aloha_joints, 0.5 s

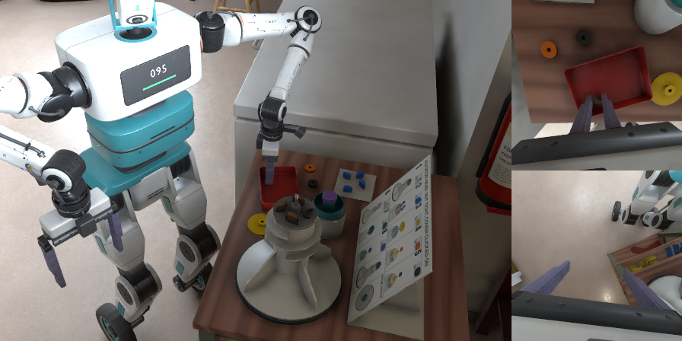R joints -16 121 9 122 112 -67 34, 357 -362 978, 0 0 -100, 0 100 0, 128. L joints 78 73 -120 133 -123 63 109, 265 293 760, 0 0 -100, 64 -77 0, 22. Torso joints 369. Base. Camera 1111 -635 1881, -53 54 -66, 70 71 2
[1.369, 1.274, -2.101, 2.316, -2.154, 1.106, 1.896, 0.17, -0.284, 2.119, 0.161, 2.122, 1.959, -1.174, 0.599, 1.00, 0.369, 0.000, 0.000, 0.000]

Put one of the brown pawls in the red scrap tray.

[1.360, 1.266, -2.102, 2.306, -2.162, 1.098, 1.899, 0.26, -0.284, 2.119, 0.161, 2.122, 1.959, -1.174, 0.599, 1.00, 0.369, 0.000, 0.000, 0.000]
